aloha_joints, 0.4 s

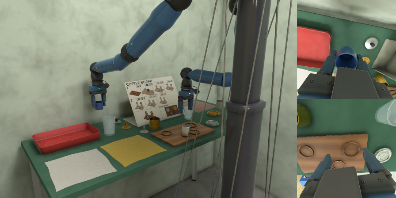R joints -23 -14 109 0 -96 16, 329 -107 115, 0 0 -100, 13 -99 0, 88. L joints 9 46 32 0 -78 -10, 660 312 152, 0 0 -100, -1 -100 0, 55. Torso joints 842. Base. Camera -635 915 552, 77 -59 -26, -61 -79 -1
[0.166, 0.795, 0.562, 0.004, -1.357, -0.175, 0.59, -0.408, -0.236, 1.904, 0.003, -1.668, 0.276, 0.94, 0.842, 0.000, 0.000, 0.000]

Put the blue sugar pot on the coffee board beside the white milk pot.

[0.166, 0.794, 0.565, 0.004, -1.358, -0.175, 0.53, -0.157, -0.123, 1.823, -0.006, -1.699, 0.107, 0.94, 0.842, 0.000, 0.000, 0.000]
